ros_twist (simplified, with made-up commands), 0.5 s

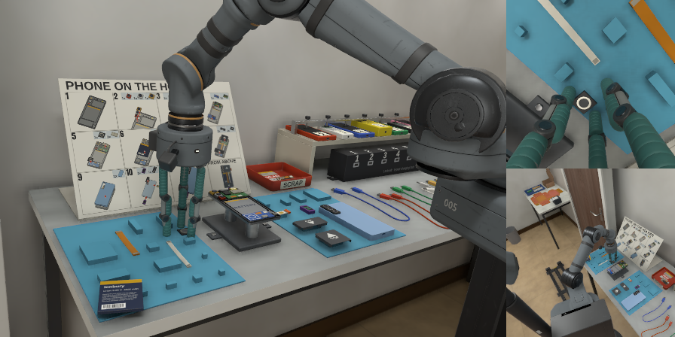R 497 -331 14, 0 -1 -100, 97 25 0, 38. Base. Camera 647 439 390, -34 -89 -30, -94 32 10

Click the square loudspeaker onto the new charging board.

twist: {linear: {x: -0.001, y: 0.000, z: 0.000}, angular: {x: 0.00, y: 0.00, z: 0.00}}
gripper: {position: 0.027}
cmd_vel: {linear: {x: 0.000, y: 0.000}, angular: {z: 0.000}}
